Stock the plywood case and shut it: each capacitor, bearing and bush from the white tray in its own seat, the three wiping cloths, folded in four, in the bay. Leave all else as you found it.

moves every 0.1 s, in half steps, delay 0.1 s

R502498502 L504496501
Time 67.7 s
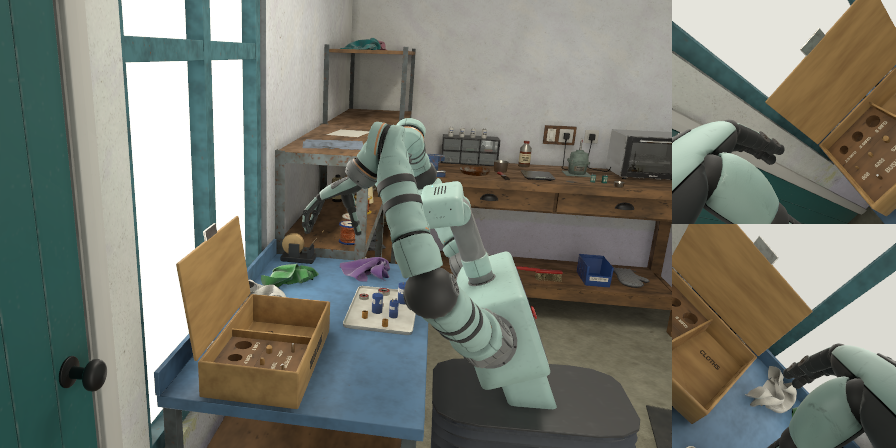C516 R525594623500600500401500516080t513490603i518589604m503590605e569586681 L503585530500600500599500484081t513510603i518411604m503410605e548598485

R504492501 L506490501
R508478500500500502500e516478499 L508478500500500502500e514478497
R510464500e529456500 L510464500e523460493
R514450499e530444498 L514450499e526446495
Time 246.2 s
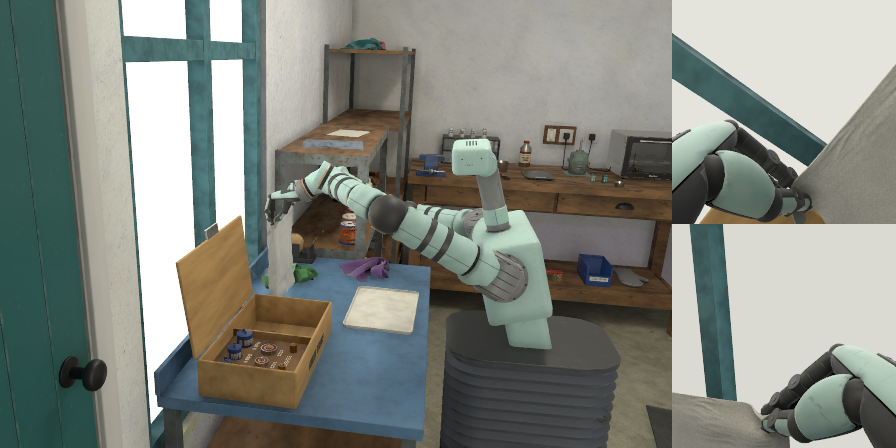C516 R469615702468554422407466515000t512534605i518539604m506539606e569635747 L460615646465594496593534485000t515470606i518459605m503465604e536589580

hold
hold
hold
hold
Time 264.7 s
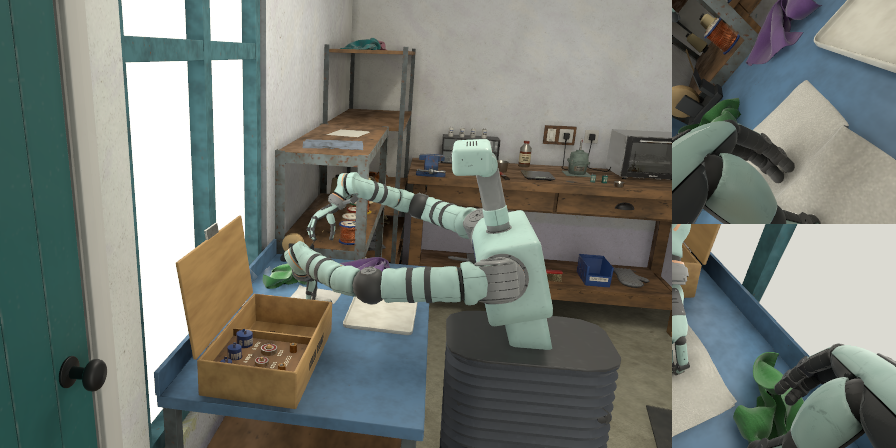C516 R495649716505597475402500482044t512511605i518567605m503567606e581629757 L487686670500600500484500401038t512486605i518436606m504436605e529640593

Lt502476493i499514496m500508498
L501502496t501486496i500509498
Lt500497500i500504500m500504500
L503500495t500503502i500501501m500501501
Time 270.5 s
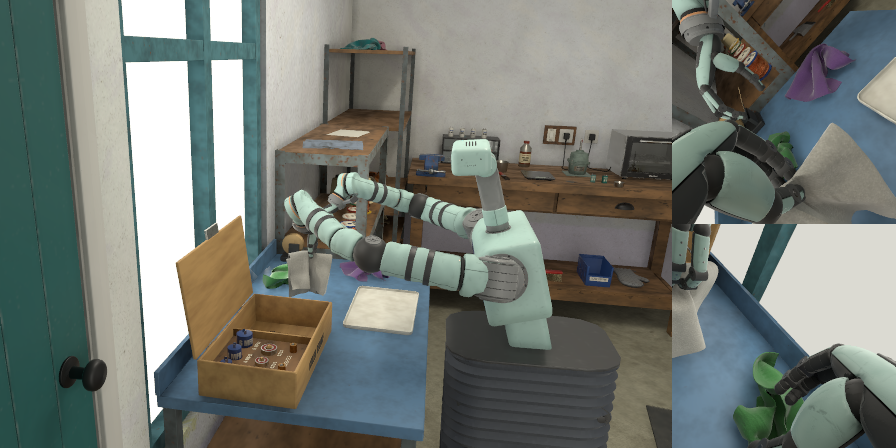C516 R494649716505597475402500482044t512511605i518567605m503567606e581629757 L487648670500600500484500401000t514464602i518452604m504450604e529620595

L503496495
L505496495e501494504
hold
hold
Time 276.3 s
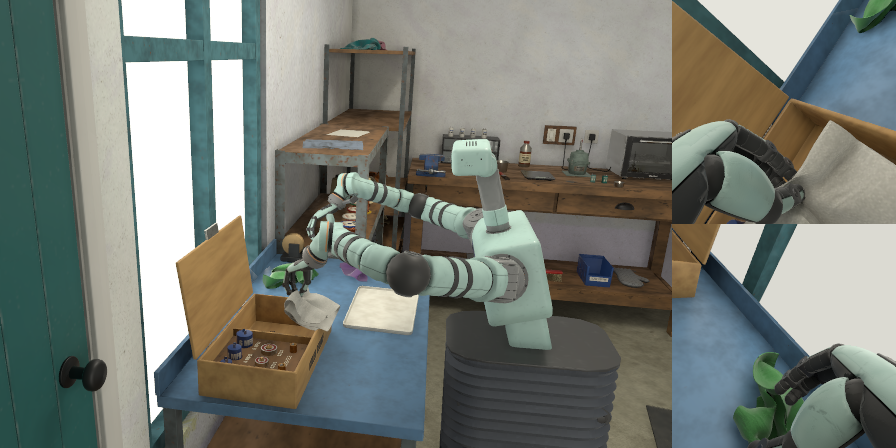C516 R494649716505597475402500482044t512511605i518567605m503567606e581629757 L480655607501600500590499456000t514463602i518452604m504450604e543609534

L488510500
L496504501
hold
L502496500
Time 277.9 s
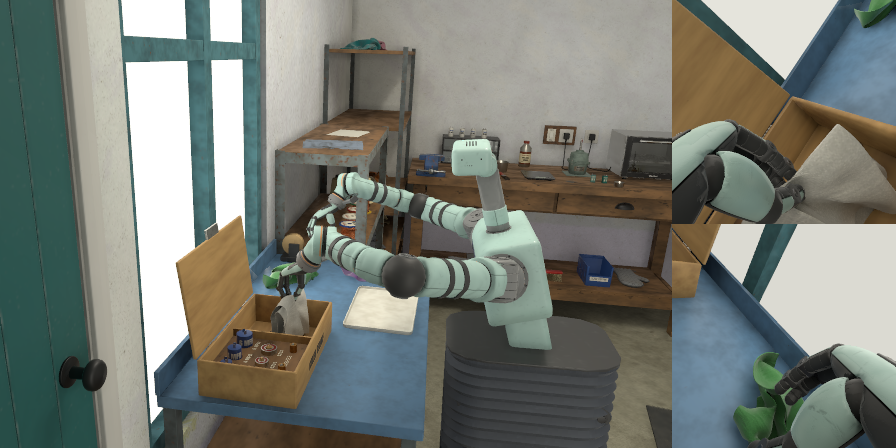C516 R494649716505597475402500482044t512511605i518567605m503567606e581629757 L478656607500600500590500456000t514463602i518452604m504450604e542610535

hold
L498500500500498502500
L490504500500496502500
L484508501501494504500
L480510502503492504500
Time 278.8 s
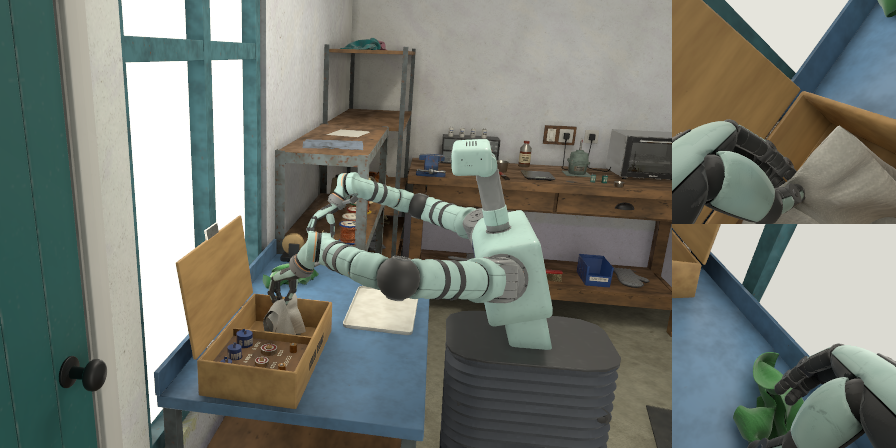C516 R494649716505597475402500482044t512511605i518567605m503567606e581629757 L471661608496600501593504463000t514463602i518452604m504450604e539613539

L482516502501494506500
L484518501503494505500
L484520503503496505500
L486520501501496506500
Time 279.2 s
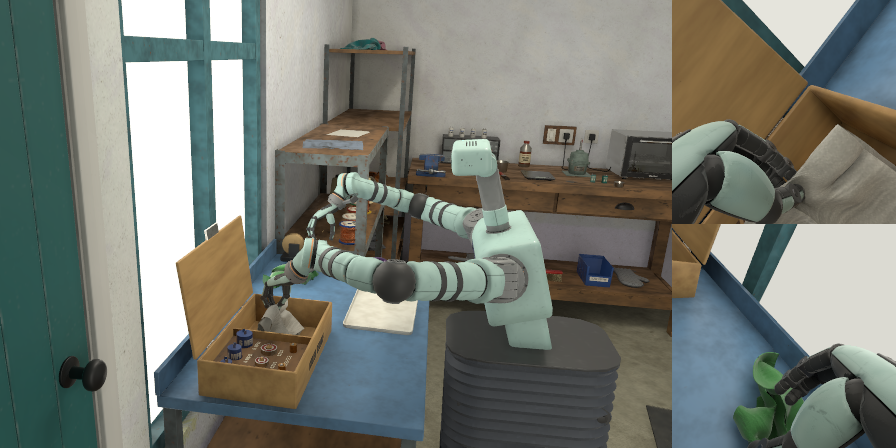C516 R494649716505597475402500482044t512511605i518567605m503567606e581629757 L466665609493600503594508468000t514463602i518452604m504450604e537617541

L486520501501494506500
L486520503501494506500
L488520500501496506500
L488522500503496505500e492512512
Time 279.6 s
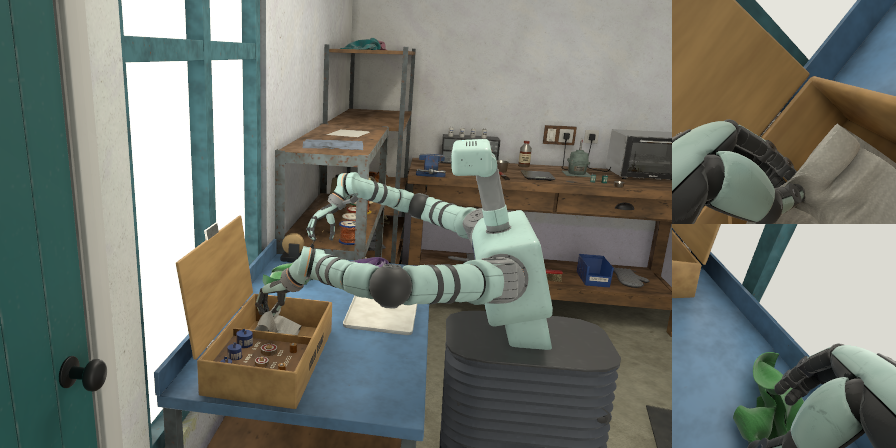C516 R494649716505597475402500482044t512511605i518567605m503567606e581629757 L462670609489599503595512471000t514463602i518452604m504450604e536620542

L490522502503498505500
L490522502501498504500
L492524500501498504500
L492522502
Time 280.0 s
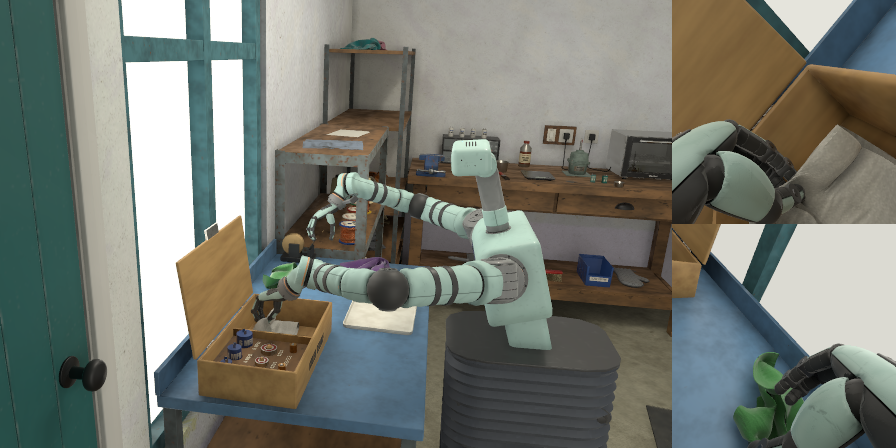C516 R494649716505597475402500482044t512511605i518567605m503567606e581629757 L459676609485599504595515473000t514463602i518452604m504450604e535623544

L494520501500498502500
L496518501500498502500
L496512501
L498508500500500502500
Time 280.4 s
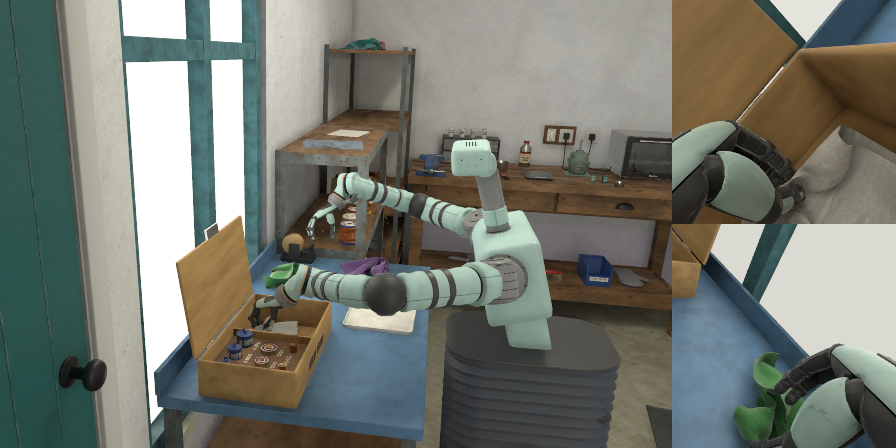C516 R494649716505597475402500482044t512511605i518567605m503567606e581629757 L457681610484599504595517474000t514463602i518452604m504450604e534626545

hold
hold
hold
hold
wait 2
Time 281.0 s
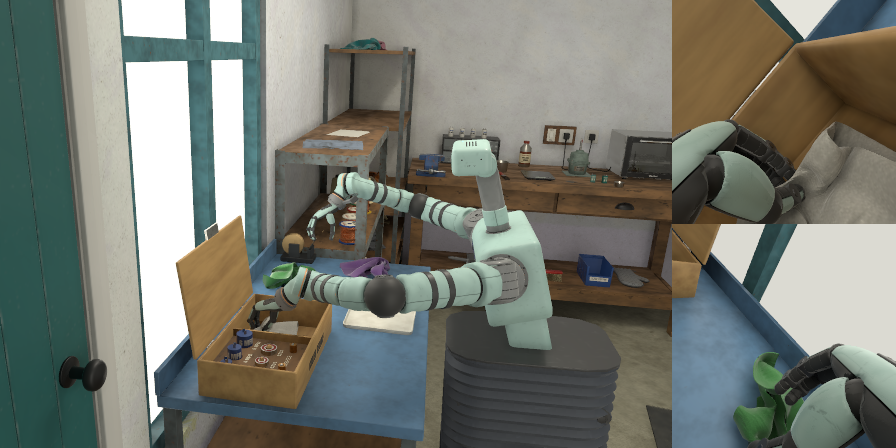C516 R494649716505597475402500482044t512511605i518567605m503567606e581629757 L457682610483598504595517474000t514463602i518452604m504450604e534626545

hold
L500500498501500504500
L498500498504500509500
L496500501505500513500
L494502501505500513500
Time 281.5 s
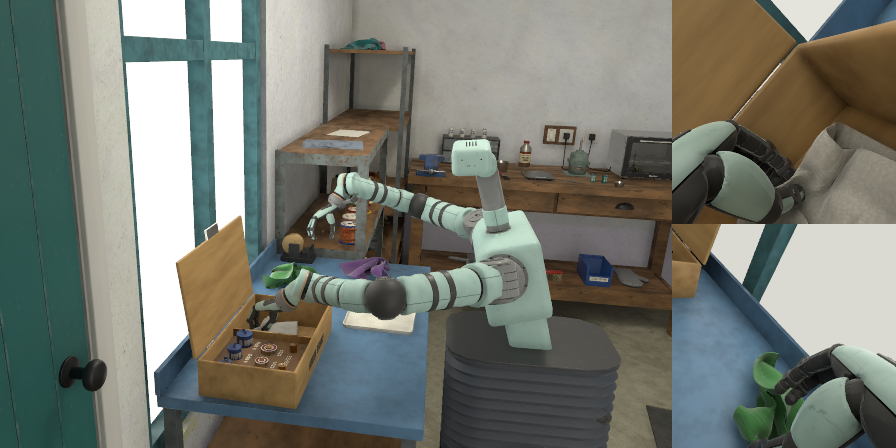C516 R494649716505597475402500482044t512511605i518567605m503567606e581629757 L456682610477597506594523475000t514463602i518452604m504450604e534628544

L494502501502500512500
L496502501502500508500
hold
hold
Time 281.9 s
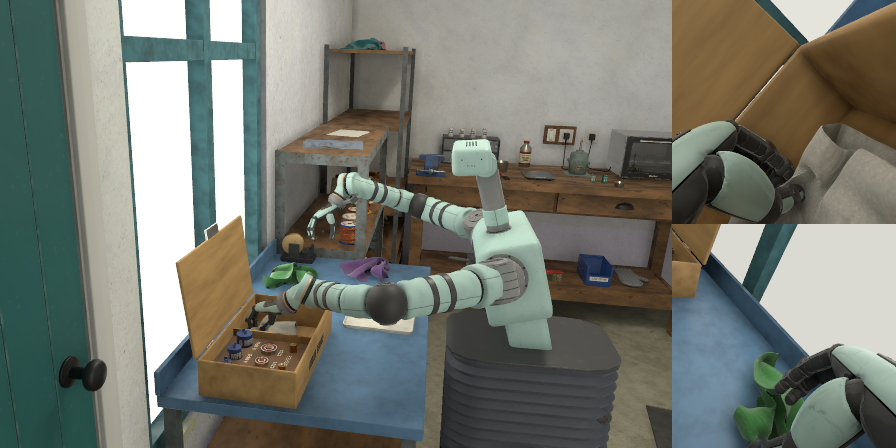C516 R494649716505597475402500482044t512511605i518567605m503567606e581630757 L455682610472596508592529475000t514463602i518452604m504450604e534630544

hold
Lt501483492
Lt500492496i499507497m500502498
Lt499506501i499496500m500496500
Lt498516502i500490501m500492501
Lt498517502i500489501m500492501
Lt498517502
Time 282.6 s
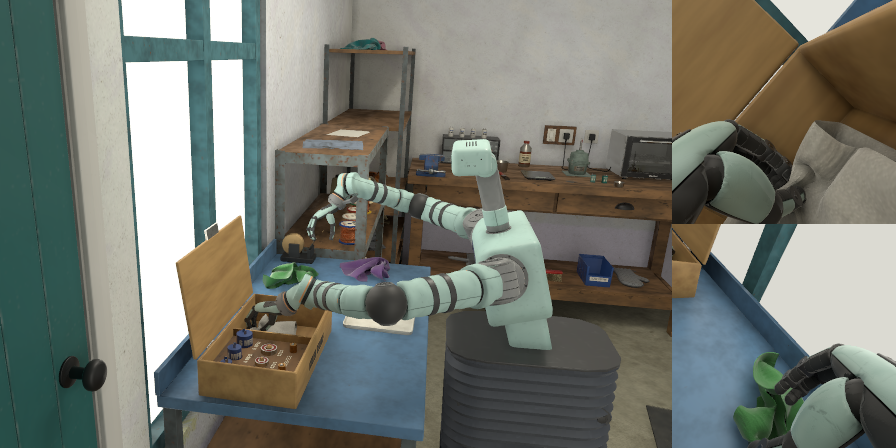C516 R494649716505597475402500482044t512511605i518567605m503567606e581630757 L455683610472596508592529475013t513471603i518446605m504445605e534630544

Lt499514501i500497500
Lt499513501
hold
Lt500510501m499499500
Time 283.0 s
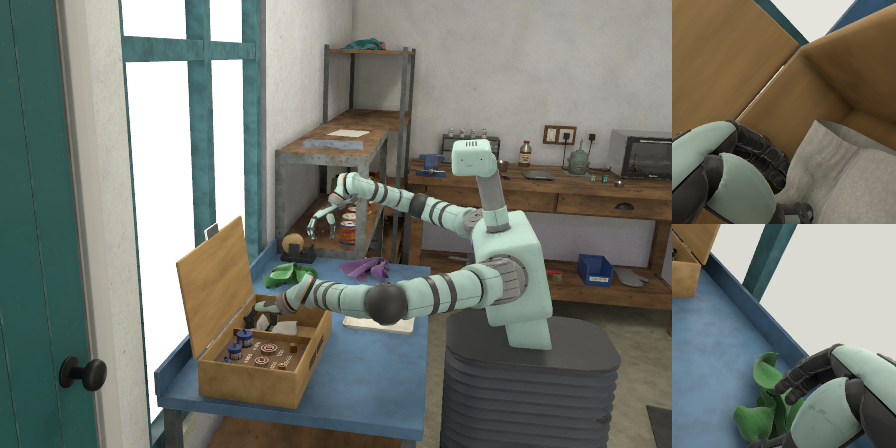C516 R495649716505597475402500482044t512511605i518567605m503567606e581629757 L455682610472596508592529475025t512479604i518441605m504442605e534630544

hold
hold
hold
L504482497t501510501m500497500
L504462497499502496500t501511501i500498500m500495500
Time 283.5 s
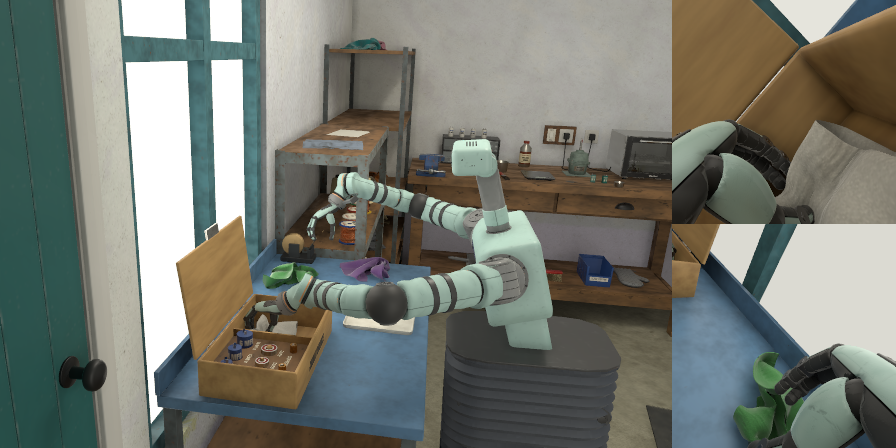C516 R494649716505597475402500482044t512511605i518567605m503567606e581630757 L455681610472596508592529475031t512484604i518441605m503442605e535629543

L508440498499502494500t501504500m500495500
L514426497498502492500t500497500i500497500m500494500
L526428497496508493500t500495500e509452492
L538434495496514493500t500497500i500497500
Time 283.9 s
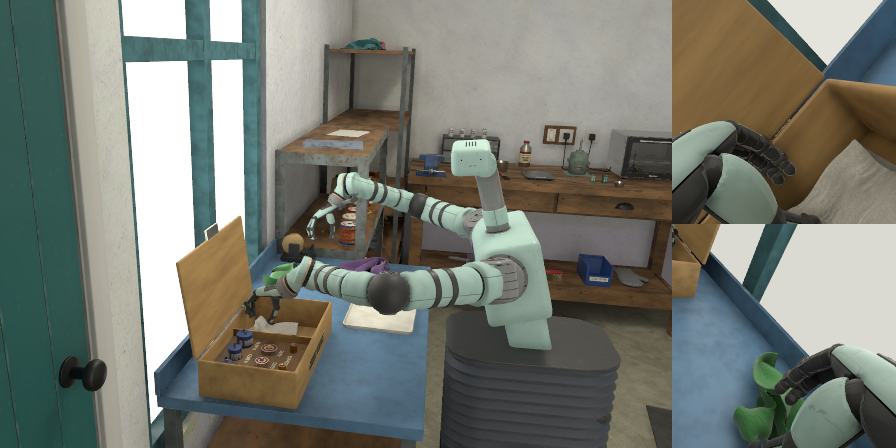C516 R494649716505597475402500482044t512511605i518567605m503567606e581629757 L458668610477597507593524472037t513487605i518438605m503436605e536620542

L546436493496516491500m501500500
L549436492496518491500t500501500i500497500m500499500
L551438492496518491500
L551440492496518491500t500502500i500497500m500498500
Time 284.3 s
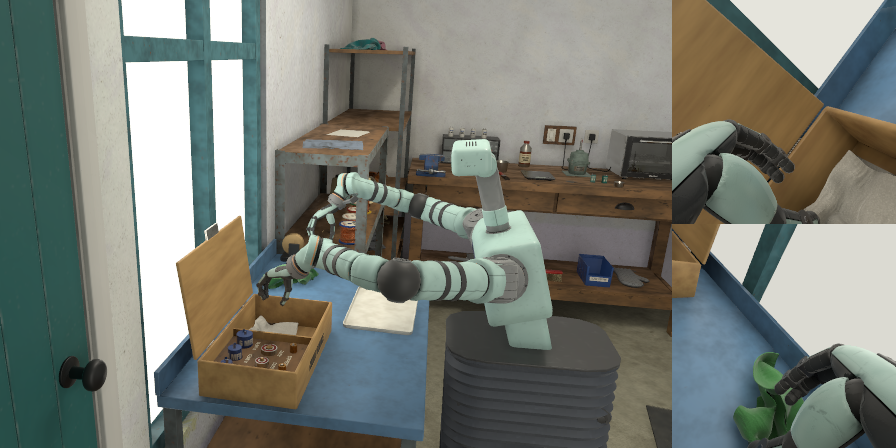C516 R494649716505597475402500482044t512511605i518567605m503567606e581629757 L468655608484598506590517459039t513486605i518435605m503435605e541612536

L551440492496520493500
L552438494496520493500t500503500i500498500m500498500
L550440494496520493500
L551442498499522494500i500498500m500498500
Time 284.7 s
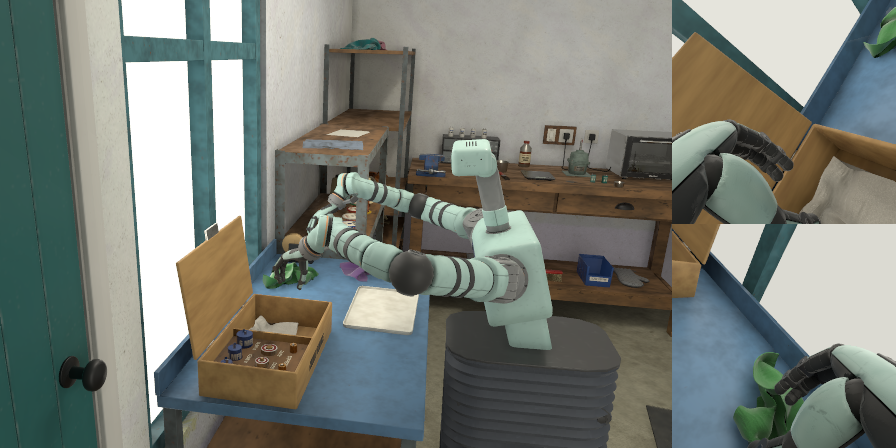C516 R494649716505597475402500482044t512511605i518567605m503567606e581629757 L479642607490599506583512446043t513488605i518433605m503433605e547606531

L550448504502526498500
L547452509504530501500t500501500
L547454509507532503500
L547456511507532505500t500501500i500499500m500499500
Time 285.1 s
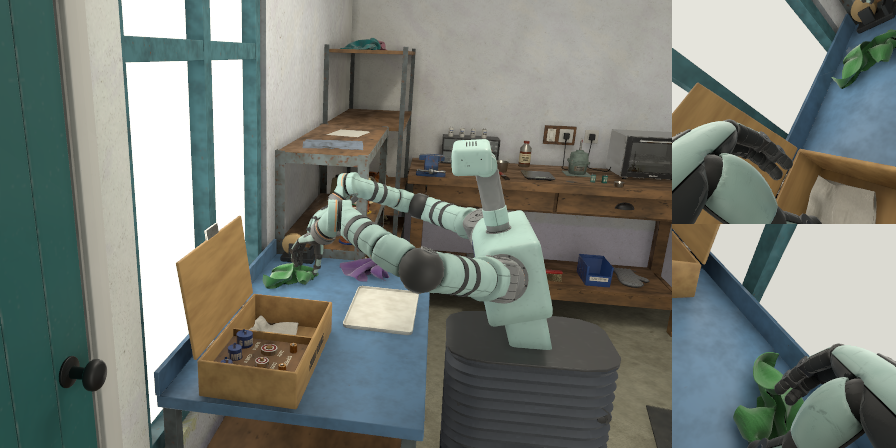C516 R494649716505597475402500482044t512511605i518567605m503567606e581629757 L489632609491599510570514430045t513489605i518432605m503432605e551604527

L547456511505532505500t500501500
L545456511505530503500t500501500i500499500
L541460512507528503500t500501500
L536464509505526503500e504494499
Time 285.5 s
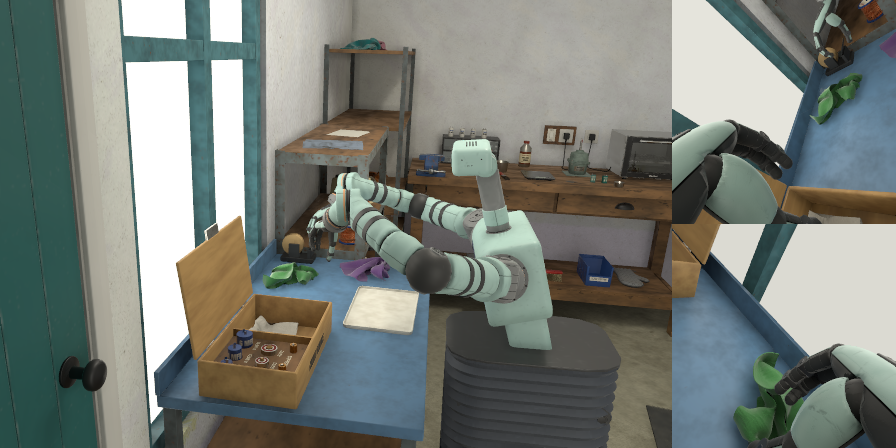C516 R494649716505597475402500482044t512511605i518567605m503567606e581629757 L499623612490598516552519416047t513490605i518431605m503431605e553603525

L528472507502518502500
L519480504502512502500
L511490502
L504496499502502500500
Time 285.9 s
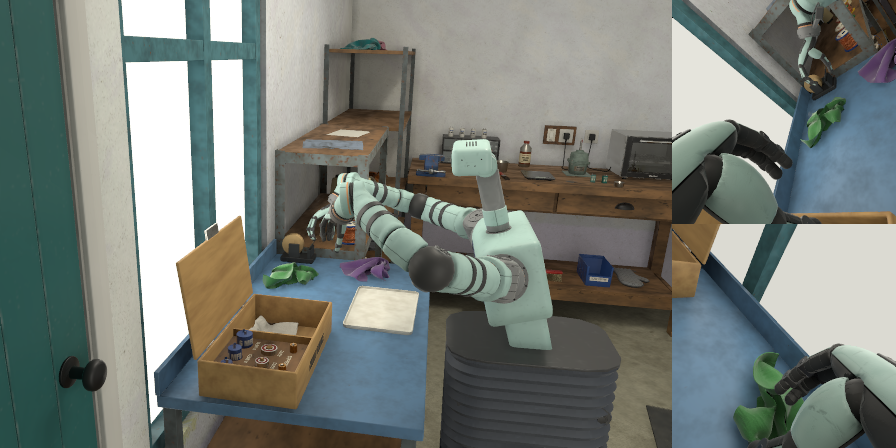C516 R494649716505597475402500482044t512511605i518567605m503567606e581630757 L503619613491598519542521412047t513491605i518431605m503431605e554602525

hold
hold
L495510495498494498500t500499500
L484526491498484498500t500495499i500504500m500501500
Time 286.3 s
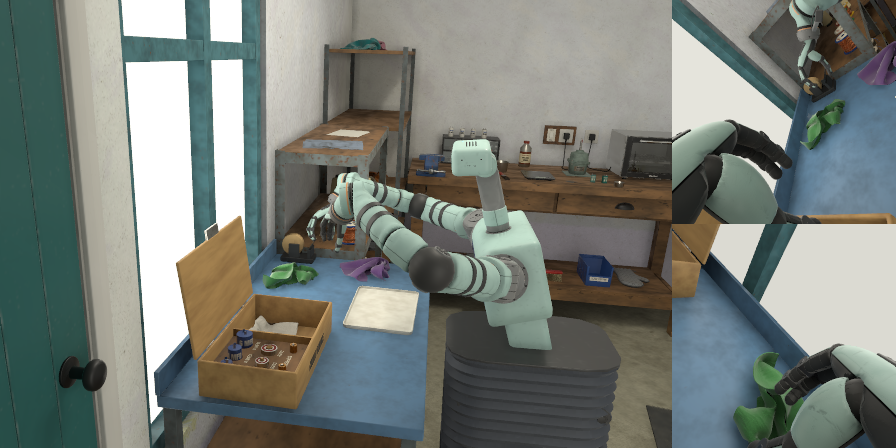C516 R494649716505597475402500482044t512511605i518567605m503567606e581630757 L502620613491598519544521413047t513490605i518431605m503431605e554603525

L473540485498476498500t500498500i500502500m500502500
L468548482495472497500t500495500i500505500m500505500
L466552480495470497500t500496500i500505500
L466554480495470497500t500496500m500505500
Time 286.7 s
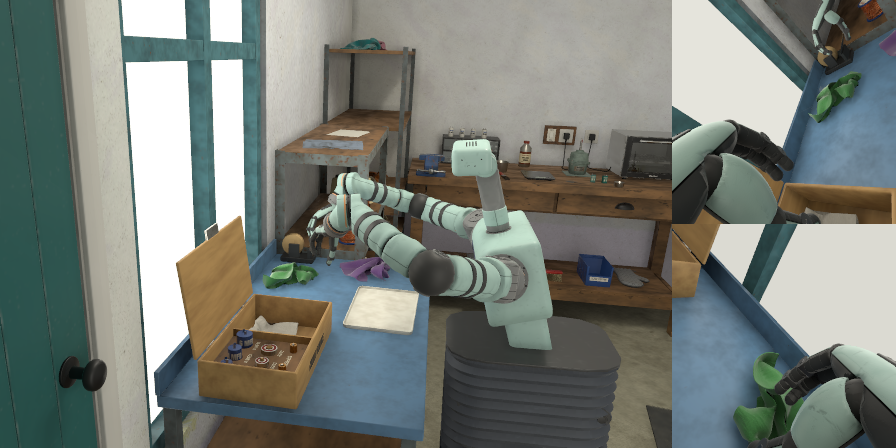C516 R494649716505597475402500482044t512511605i518567605m503567606e581630757 L495631609490599514561517423038t513486604i518435605m503435605e554604524

L466552480497470496500t500496500i500505500m500505500
L466552480495470497500t500496500i500504500
L464552481495468497500t500496500i500504500m500504500
L464552481495468497500t500494500i500504500m500507500
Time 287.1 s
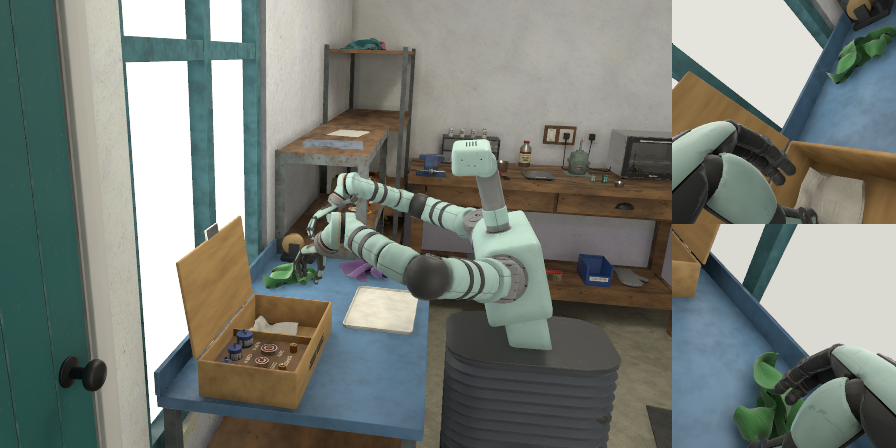C516 R494649716505597475402500482044t512511605i518567605m503567606e581630757 L487643604491599509578513439029t513482604i518441605m503440605e552607525

L466552480495470497500t500496500i500504500m500504500
L466554480495472497500t500494500i500504500m500505500e479510518
L466554482498474498500i500504500m500505500
L466554484498478500500t500496500i500504500
